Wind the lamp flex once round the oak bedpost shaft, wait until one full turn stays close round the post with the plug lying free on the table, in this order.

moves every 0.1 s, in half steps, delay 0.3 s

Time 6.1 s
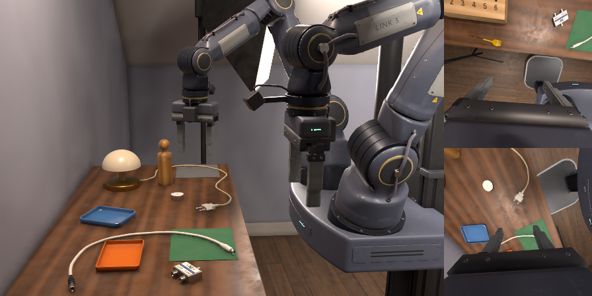C514 R482579555501600500598499482064e534484599 L534564438500600500491500600110e605481458

R472554564500422502500
R472554562500422500500
R472554562500426500500
R475552556500432502500
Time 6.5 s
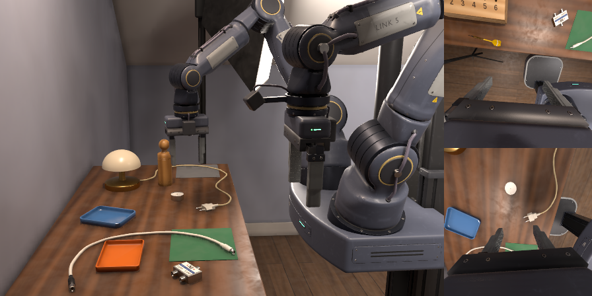C514 R475591568500600500592500539064e528490606 L534564438500600500491500600110e605481458

R480552546500440502500
R485550535500456502500
R492548525502470500500
R497538512502486500500
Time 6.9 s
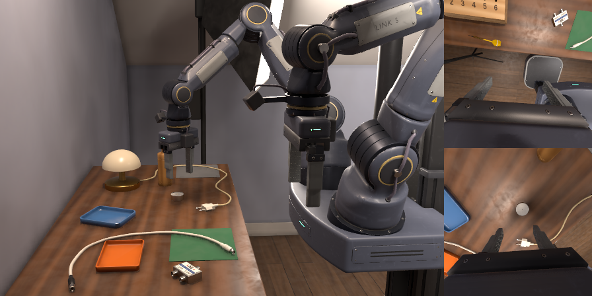C514 R470602579501600500564500577064e523495611 L534564438500600500491500600110e605481458

R500528504500496502500
R500514500
R502504500500500500500
hold
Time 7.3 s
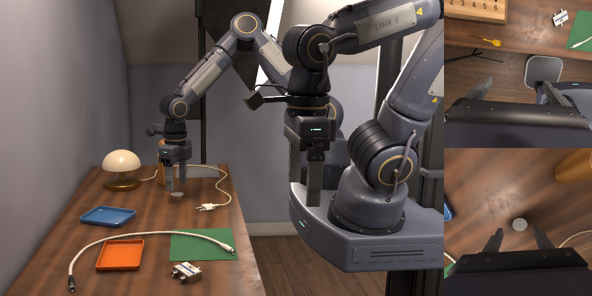C514 R467613585501600500544499590064e517502614 L534564438500600500491500600110e605481458

hold
hold
hold
R502496500
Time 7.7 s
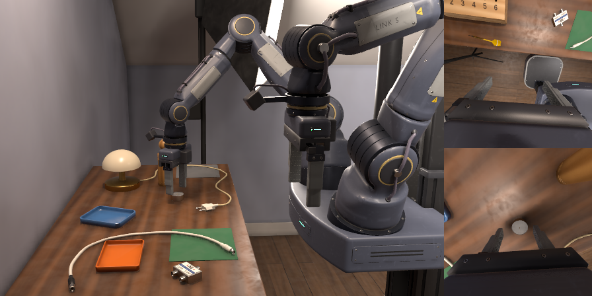C514 R467614585500600500543500590064e517502614 L534564438500600500491500600110e605481458

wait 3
R504502500
R504506500
R504508502
R506508505
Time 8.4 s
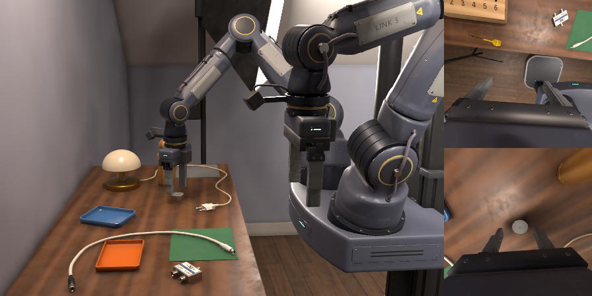C514 R467614585500600500544500590064e517502614 L534564438500600500491500600110e605481458

R506508505
R504510502
R504510502
R502510502
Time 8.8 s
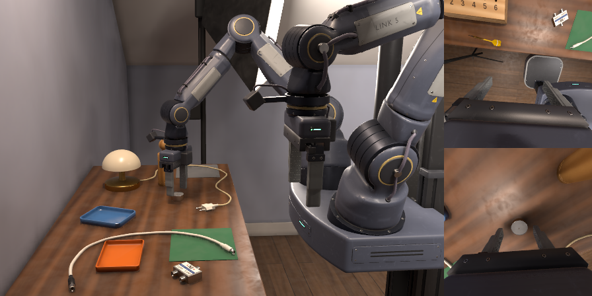C514 R468615585500600500544500590064e517503614 L534564438500600500491500600110e605481458

R502510500
R502510500
R502510500
R502508500
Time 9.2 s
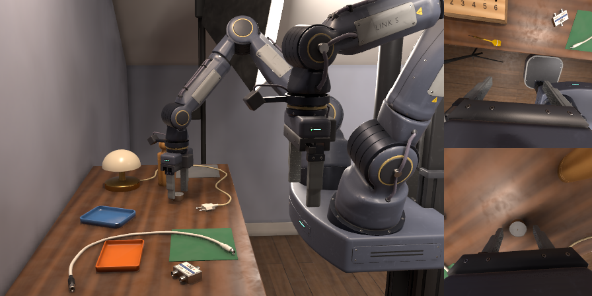C514 R468618586500600500543500590064e515504614 L534564438500600500491500600110e605481458

R500508500
R502510500
R502510500
R502510500
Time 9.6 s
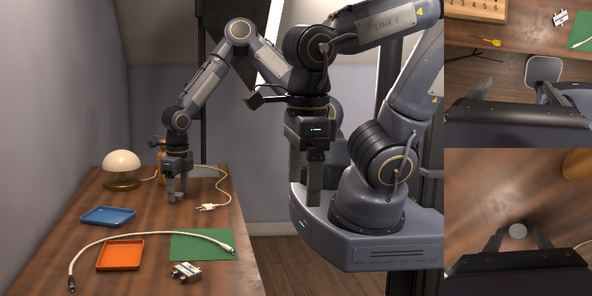C514 R468620586500600500544500590064e514505614 L534564438500600500491500600110e605481458

R502498500
hold
hold
hold
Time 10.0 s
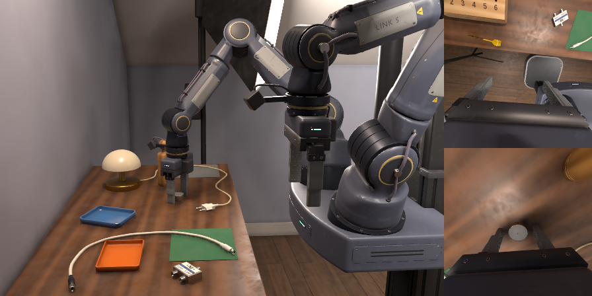C514 R468621586500600500544500590064e514505614 L534564438500600500491500600110e605481458

hold
hold
R502498500500500502460
R502498500500500502460
R502498500500500500460
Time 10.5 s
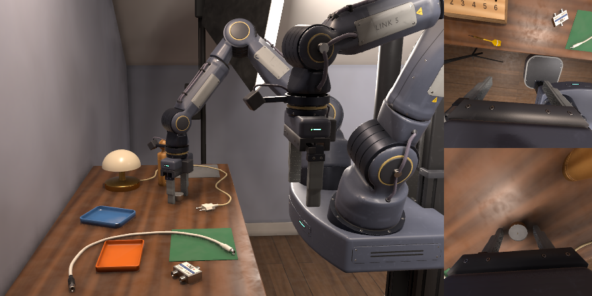C514 R468621586500600500544500590064e514505614 L534564438500600500491500600110e605481458

hold
R500500500
R500500500500500500460
R502500500500500500461
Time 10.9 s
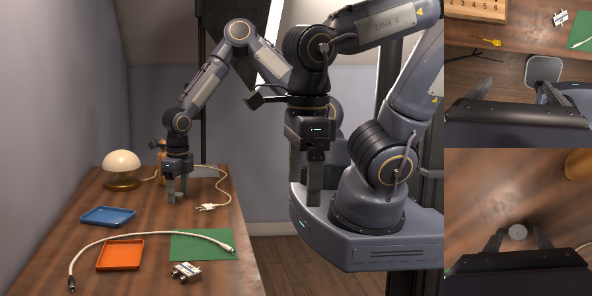C514 R468621586500600500544500590053e514505614 L534564438500600500491500600110e605481458

hold
R502492500
R500478500
R489470491
R470472477
